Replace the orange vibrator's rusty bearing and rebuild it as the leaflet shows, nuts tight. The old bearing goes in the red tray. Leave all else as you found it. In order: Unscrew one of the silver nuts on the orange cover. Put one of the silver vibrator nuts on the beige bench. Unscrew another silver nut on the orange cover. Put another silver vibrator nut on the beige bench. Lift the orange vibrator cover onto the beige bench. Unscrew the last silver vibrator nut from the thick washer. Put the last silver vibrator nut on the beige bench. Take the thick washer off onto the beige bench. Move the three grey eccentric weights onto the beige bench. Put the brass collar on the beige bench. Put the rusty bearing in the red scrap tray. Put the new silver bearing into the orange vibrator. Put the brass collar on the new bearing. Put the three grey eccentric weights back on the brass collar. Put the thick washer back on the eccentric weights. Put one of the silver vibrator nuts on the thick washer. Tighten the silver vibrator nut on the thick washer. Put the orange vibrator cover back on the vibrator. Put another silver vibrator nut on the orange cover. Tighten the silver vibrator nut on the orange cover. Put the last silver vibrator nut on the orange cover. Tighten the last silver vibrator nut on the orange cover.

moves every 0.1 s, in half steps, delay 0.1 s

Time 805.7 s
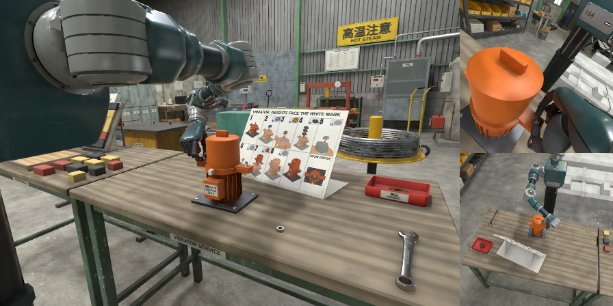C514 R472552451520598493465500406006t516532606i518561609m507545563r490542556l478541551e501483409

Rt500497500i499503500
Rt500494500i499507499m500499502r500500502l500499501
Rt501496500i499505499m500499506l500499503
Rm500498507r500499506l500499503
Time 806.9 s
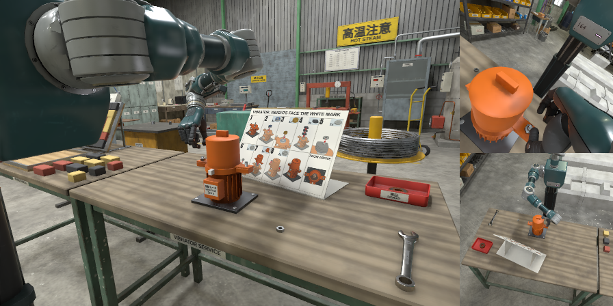C514 R472539449520598493466500406015t517526606i517568608m507544574r490540565l478539559e503476408

R494436434500482500500e533440467
R496468414500480500500e543466461
R496500402500474500500e542474460
R496524396499470498500e530468464
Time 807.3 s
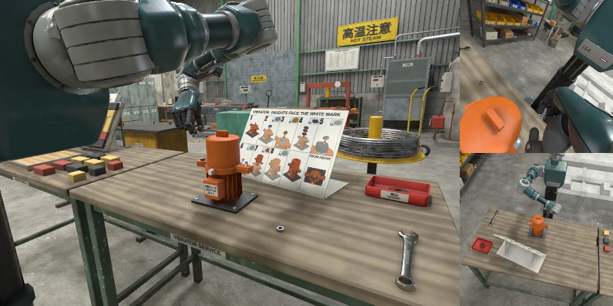C514 R472528434521598497480501402015t517526606i517568608m507544574r490540566l479539560e510463401

R499540393497468500500e527482470
R505548397497468500500
R518552404498466501500
R533554412498466501500
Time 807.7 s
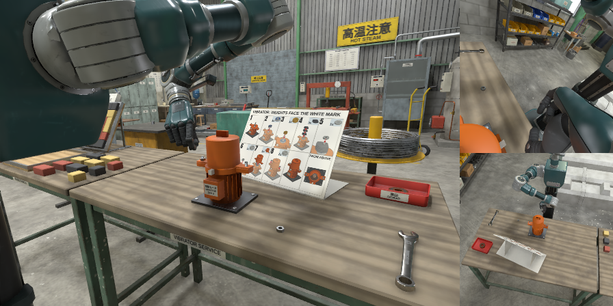C514 R473536413521598502504501400015t517526606i517568608m507544574r490540566l479539560e516459394

R548554423500466500500
R561554433499466498500
R576552447499466498500
R586550459499466498500
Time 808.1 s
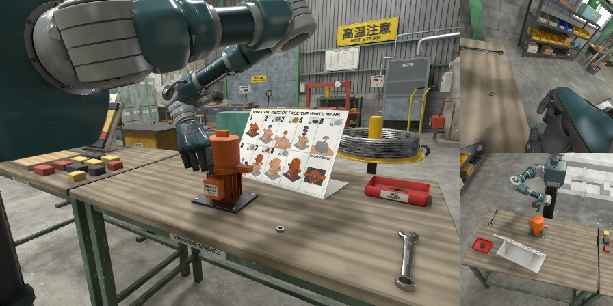C514 R484548397520598507529501404015t517526606i517568608m507544574r490540566l479539560e525464385

R593548471499468498500
R599546477499470498500
R600548482500472500500
R595552483502474499500e536532415
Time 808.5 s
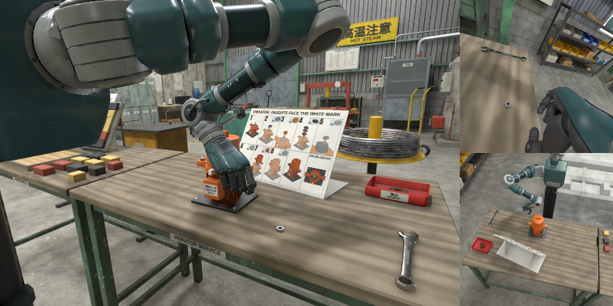C514 R505558391517598511551501414015t517526606i517568608m507544574r490540566l479539560e534468370

R585554486500478497500e530546423
R569552489500484497500e522554432
R542540494500490497500e514548452
R519528497
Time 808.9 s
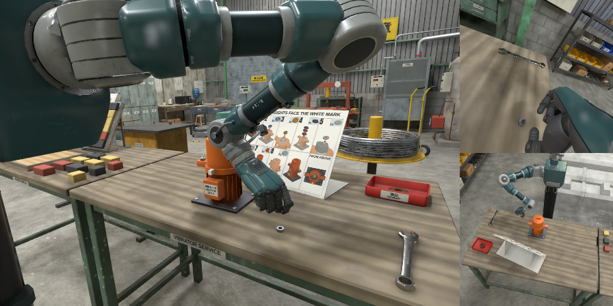C514 R521570388515598513563501422015t517526606i517568608m507544574r490540566l479539560e540476354

R506514500
hold
hold
hold
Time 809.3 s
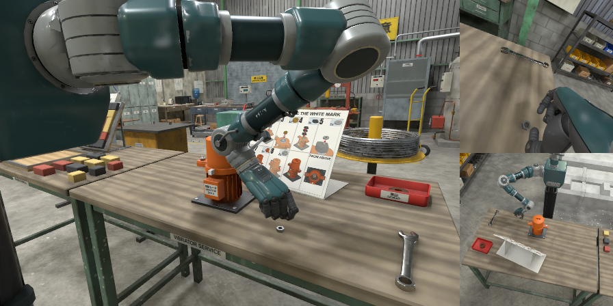C514 R522572388516598513563500423015t517526606i517568608m507544574r490540566l479539560e541480352

R499504498
R498512501500498500500
R500524503500496500500e500522497
R503532503500496500500e499536493
R504538502500496500500e499534496
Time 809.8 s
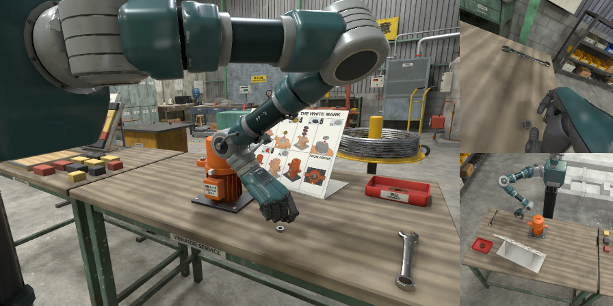C514 R523575388515598514565501424015t517526606i517568608m507544574r490540566l479539560e541482352

R504536502502494499500e498522501
R501526502e497522500
R498516501e499518496
Re500510494
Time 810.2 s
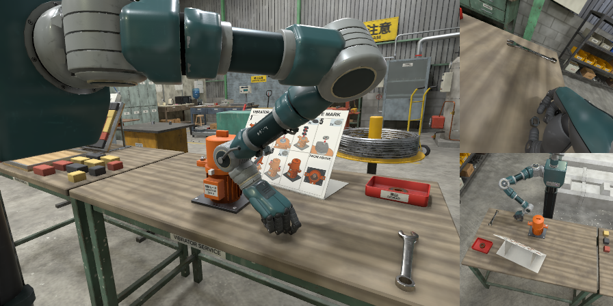C514 R524583389515598514567501426015t517526606i517568608m507544574r490540566l479539560e540488352

hold
hold
Rt501503500i501497500
Rt501505500i501495500
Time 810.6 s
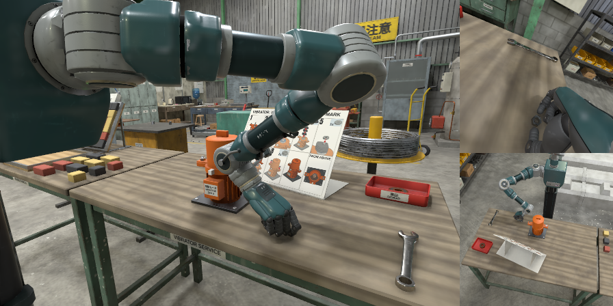C514 R524584389515598515567501426015t517526606i517568608m507544574r490540566l479539560e540489352

R499500498i501495500
Ri500495500
Ri500495500
Rt500502500i500495500
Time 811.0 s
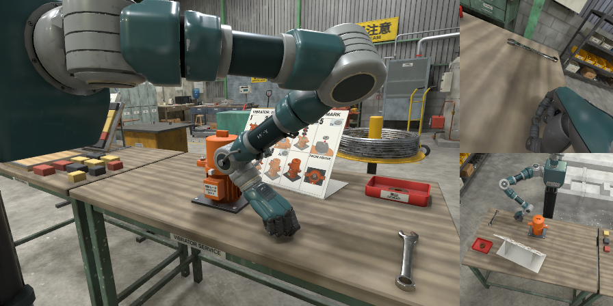C514 R524584389515598515567501426007t518531606i518562608m507544574r490540566l479539560e540489351

Rt500501500i500499500
Rt500501499i500498499m500500499l500500499
Rt500503498i501496497m500500497r500500497l501500497
hold
R497498500t500504499i501494498m500500497r500500497l501501497
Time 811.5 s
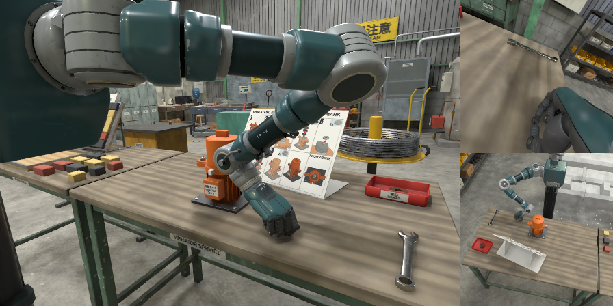C514 R524584389515598515567501426005t518531606i518560608m507544573r490540565l479539558e540489351

R497492500m500500497r500500497l501500497
R497486500m500500497l500500498
R497478500t500504498m500500497r500500497l500500498
R497472500
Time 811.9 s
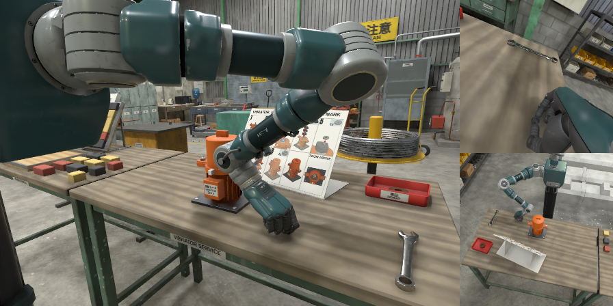C514 R524582389515598515567501426005t518532607i518560608m507544569r490540561l479539555e541489351

R497476500m500500497r500501497l500501498
R497482500
Rm500500497r500501498l500501498
hold
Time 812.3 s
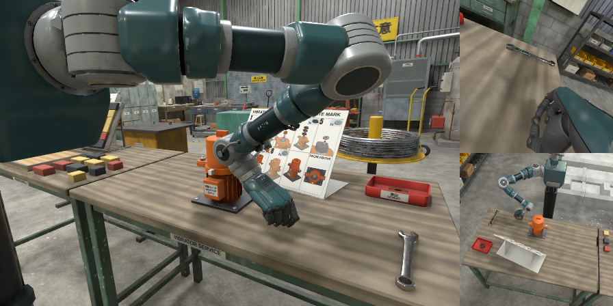C514 R524578389515598515567501426005t518532607i518560609m507544565r490541558l479540553e541486349

hold
R497488503500496500500m500501499r499501499l500501499
R494474508500488500500
R490458522500470500500
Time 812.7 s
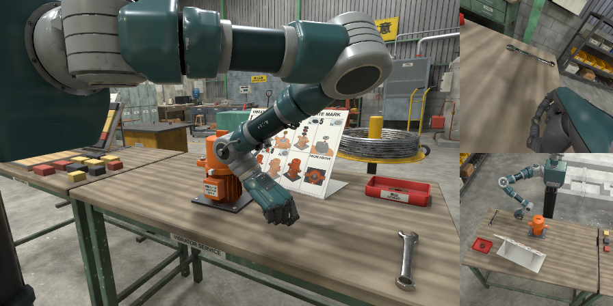C514 R524577389515598515568501426005t518532607i518560609m507544563r490541557l478541551e541486349

R483448535499450498500
R478444545499430498500
R476448549500418500500
R476452549500414500500e508482447
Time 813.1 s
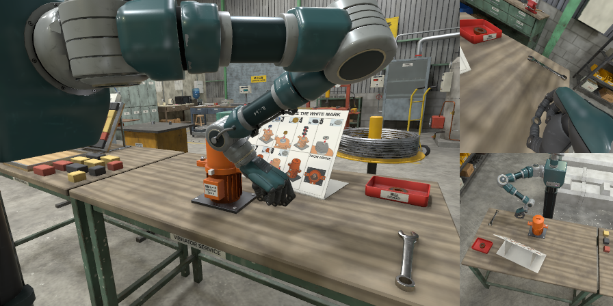C514 R521567396509598518589500454005t518532607i518560609m507545563r490542556l478542551e541480348

R477454548502412499500e506498427
R479458546502412499500e503504419
R480460551502412499500e500498422
R477460553500412500500e498496429
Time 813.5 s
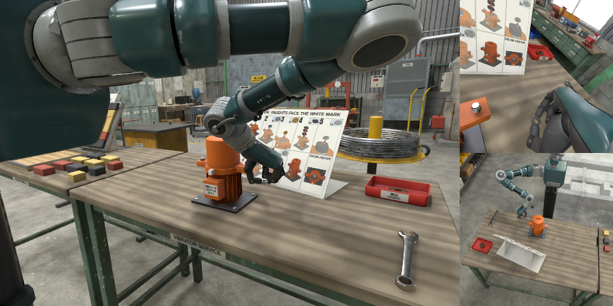C514 R516557407496598520599501516005t518532607i518560609m507545563r490542556l478542551e542477336

R475458557501412502500e495498439
R475458560501414502500e496488461
R473460562503420500500e498478488
R472470560503438500500
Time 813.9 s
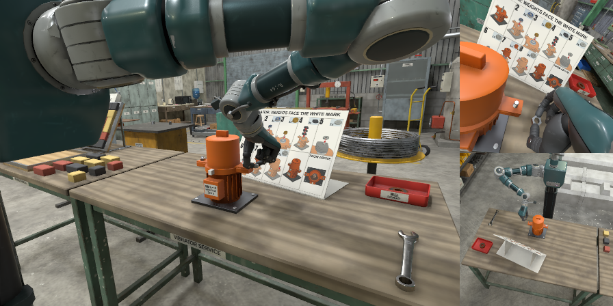C514 R511549418485598513570501572005t518532606i518560609m507545563r490542556l478542551e542475326

R476488552501458502500
R484506531501478502500
R493516511501492502500
R496514498
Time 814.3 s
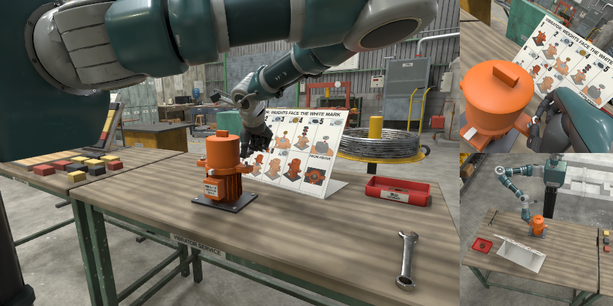C514 R507546429481598508542501591005t518532606i518560609m507545563r490542556l478542551e542472332

hold
hold
hold
hold
R496502501
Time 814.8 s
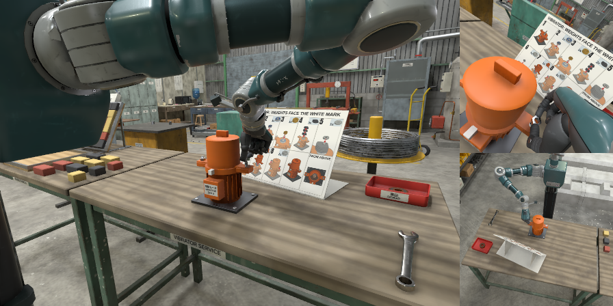C514 R507548429481598508541500591005t518532607i518560609m507545563r490542556l478542551e542473332

R496504501
R496506501
hold
R497504500
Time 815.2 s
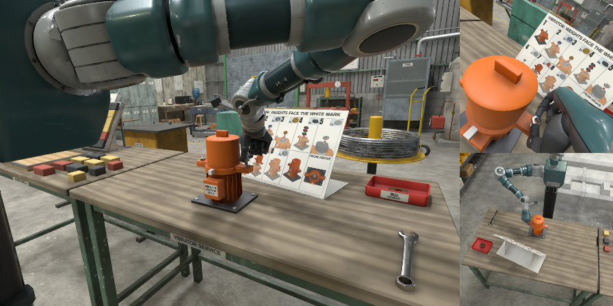C514 R507549429481598508541500591005t518532607i518560609m507545563r490542556l478542551e542473333

R497506500
R497506500
R497506500
Rt500501499i501495497r500501500l500500501
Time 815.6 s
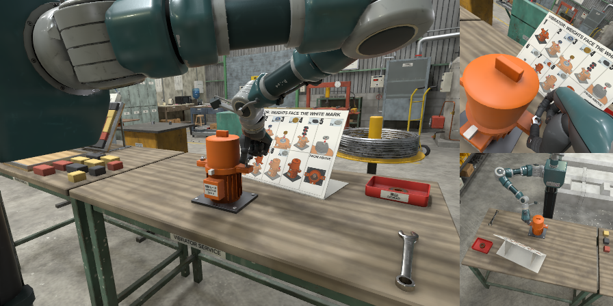C514 R507550429481598508541500591005t518532607i518560609m507545563r490542556l478542551e542474333

R497500500i501496498m500500502r500500502l501499502
Rm500499503r500500503l501499503
Rt500501499m500499504
Rr500500502
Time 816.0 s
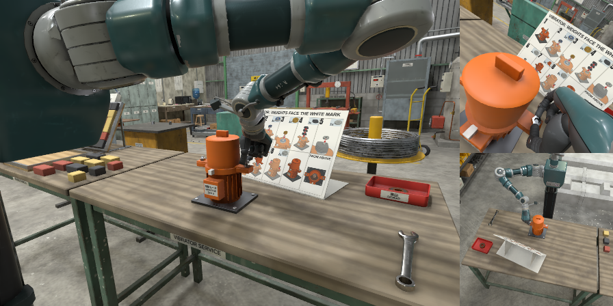C514 R507551429481598508541500591005t518532607i518560608m507544565r490542558l478541553e542474333

R497502500
R497504500
R497506500
R497506500i500497498l500500501
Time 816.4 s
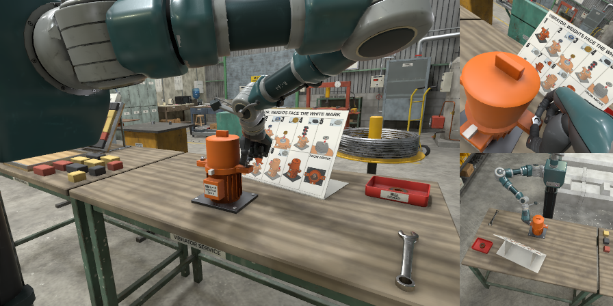C514 R507551429481598508541500591005t518532607i518560608m507544567r490542560l479541554e542474333

R497504500t500501500i500499500l500500501
Rt500499500i500501500l500500499
Ri500502500l500500499
Rt500498500i500502500
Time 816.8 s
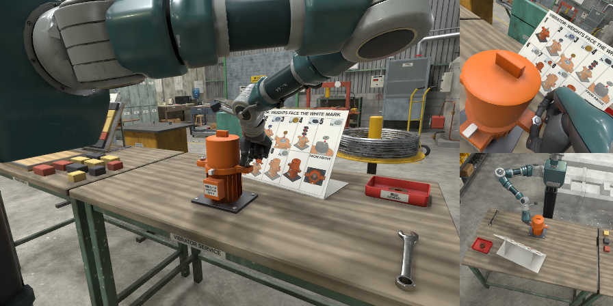C514 R507552429481598509541500591006t518531607i518560608m507544567r490542560l478541554e542475333

Rt500497500i500503500
R497500500t499494500i499507500m500500501r500500501l501500501
Rt499494500m500500504r500500502l501499503
Rt499498500m500500505l501499504
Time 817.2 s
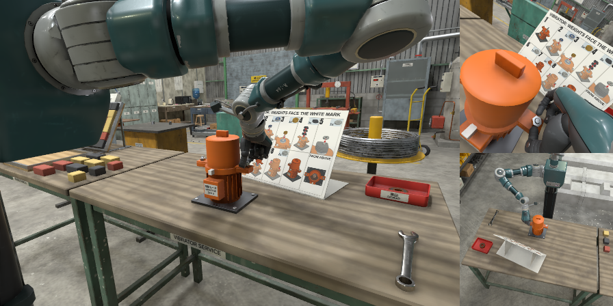C514 R507552429481598508541500591014t517526607i518566608m507544568r490542561l478541554e542475334

Rm500500505r500500502l500499504
Rt500502499r500500502
Rr500500502
hold
Rr500499501
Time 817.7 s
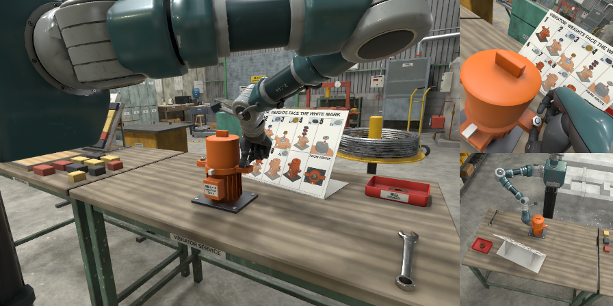C514 R507552429481598508541500591015t517526606i517568608m507544574r490542564l478539559e542475334

Rr500499501l501500501
hold
R502498496r500499501
R509496492
R514496491
R513496494
